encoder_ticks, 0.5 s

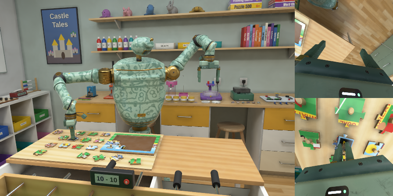R joints 93 98 -112 123 -128 74 -85, 313 -459 30, 1 0 -100, 100 5 1, 11. L joints 25 138 -9 117 163 -92 39, 353 415 359, 0 0 -100, 0 100 0, 110. Torso joints 244. Base. Camera 1690 -174 555, -97 14 -21, 15 99 -2
3104,3166,773,3445,593,2894,1077,11,2334,3624,1940,3383,3907,1006,2489,110,244,0,0,2048

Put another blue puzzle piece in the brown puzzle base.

3120,3144,844,3493,589,2998,1090,0,2332,3623,1941,3382,3907,1006,2489,110,244,0,0,2048
